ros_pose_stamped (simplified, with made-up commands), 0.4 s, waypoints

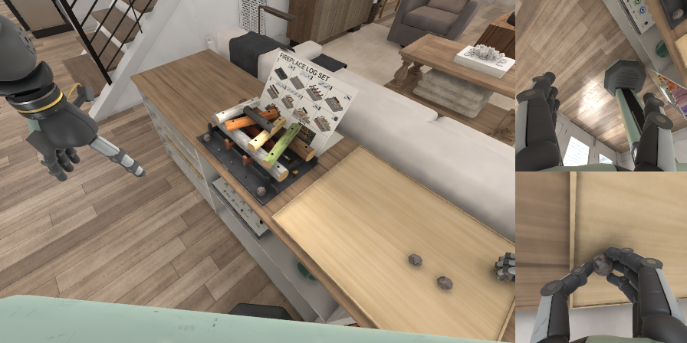R 341 -718 34, 18 10 -98, 49 86 18, 27, tips 0 -20 144, 23 17 145, 0 25 147, -23 15 145. L 376 342 382, 0 0 -100, 0 -100 0, 126, tips 0 76 145, 23 -74 147, 0 -74 147, -23 -74 147. Base. Camera 127 5 733, 60 5 -80, 8 -100 0
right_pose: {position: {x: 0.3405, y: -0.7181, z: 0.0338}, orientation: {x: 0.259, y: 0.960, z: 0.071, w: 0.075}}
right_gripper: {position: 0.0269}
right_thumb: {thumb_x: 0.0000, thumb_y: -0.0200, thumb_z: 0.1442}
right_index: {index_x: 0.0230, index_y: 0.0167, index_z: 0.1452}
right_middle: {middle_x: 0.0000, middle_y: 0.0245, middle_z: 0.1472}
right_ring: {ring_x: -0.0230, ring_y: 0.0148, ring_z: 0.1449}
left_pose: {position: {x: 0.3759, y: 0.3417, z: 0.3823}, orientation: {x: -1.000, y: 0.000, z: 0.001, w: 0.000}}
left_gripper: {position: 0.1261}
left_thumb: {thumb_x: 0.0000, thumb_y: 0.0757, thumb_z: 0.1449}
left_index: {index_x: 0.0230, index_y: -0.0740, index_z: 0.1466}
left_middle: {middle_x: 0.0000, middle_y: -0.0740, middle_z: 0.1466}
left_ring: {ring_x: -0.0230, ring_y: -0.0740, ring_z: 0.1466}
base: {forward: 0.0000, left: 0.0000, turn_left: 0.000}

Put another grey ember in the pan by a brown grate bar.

right_pose: {position: {x: 0.3408, y: -0.7139, z: 0.0469}, orientation: {x: 0.259, y: 0.960, z: 0.071, w: 0.075}}
right_gripper: {position: 0.0123}
right_thumb: {thumb_x: 0.0000, thumb_y: -0.0125, thumb_z: 0.1419}
right_index: {index_x: 0.0230, index_y: 0.0159, index_z: 0.1450}
right_middle: {middle_x: 0.0000, middle_y: 0.0125, middle_z: 0.1442}
right_ring: {ring_x: -0.0230, ring_y: 0.0141, ring_z: 0.1446}
left_pose: {position: {x: 0.3759, y: 0.3417, z: 0.3824}, orientation: {x: -1.000, y: 0.000, z: 0.001, w: 0.000}}
base: {forward: 0.0001, left: 0.0001, turn_left: 0.000}
